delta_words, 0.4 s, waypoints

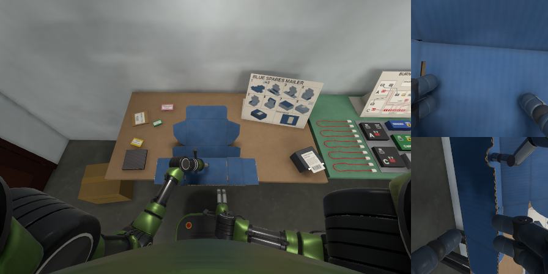R 74 867 168, 2 55 83, 1 -83 55, 30, tips 0 -27 144, 12 20 145, -12 20 145. L -53 929 347, -3 94 34, 100 4 -1, 82, tips 0 50 145, 12 -49 147, -12 -49 146. Base. Head 0 60. Camera 1771, 0 87 50, 100 0 0

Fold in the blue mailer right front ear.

R right 1 down 2 near 7 tipaway 0 open 11t500497502i500508502m500508502 L left 2 down 12 near 1 cw 1 open 3t500502501i500500500m500500501 B500500500
